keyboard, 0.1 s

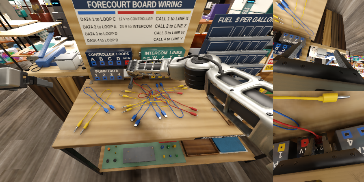R -24 403 573, -4 74 67, -100 0 -7, 24. L -381 232 275, -8 77 64, -99 0 -14, 110. Base. Head -8 43. Camera 472, 0 68 73, 100 0 0

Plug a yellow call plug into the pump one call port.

R> r1
